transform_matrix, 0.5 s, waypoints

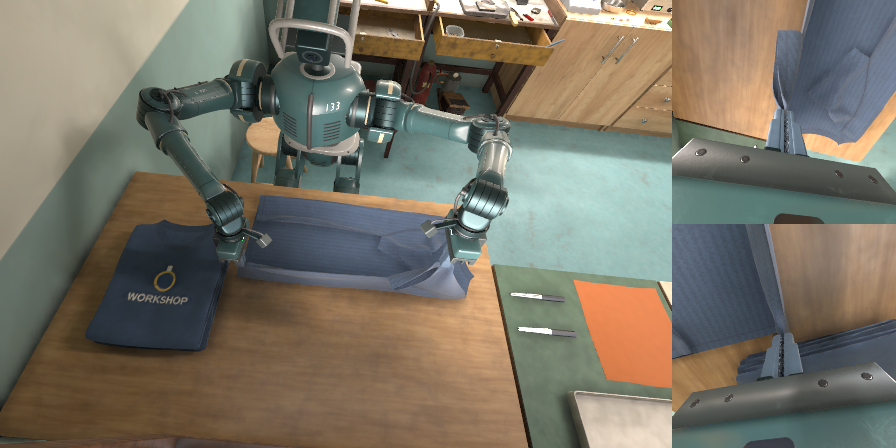R 547 -111 889, 11 0 -99, 99 6 11, 4. L 520 392 1019, 10 1 -99, -99 -6 -10, 3. Base. Camera 880 142 1663, -54 -2 -84, -15 99 7
right matrix: -0.058 0.992 0.109 0.547 0.998 0.057 0.004 -0.111 -0.002 0.109 -0.994 0.889; gripper: 0.004
left matrix: 0.059 -0.993 0.103 0.520 -0.998 -0.057 0.015 0.392 -0.009 -0.103 -0.995 1.019; gripper: 0.003
base: 0.000 0.000 0.000

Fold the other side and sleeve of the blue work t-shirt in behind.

right matrix: -0.058 0.992 0.110 0.547 0.998 0.058 0.004 -0.110 -0.002 0.110 -0.994 0.889; gripper: 0.006
left matrix: 0.058 -0.993 0.103 0.520 -0.998 -0.057 0.015 0.393 -0.009 -0.104 -0.995 1.019; gripper: 0.006
base: 0.000 -0.002 -0.001
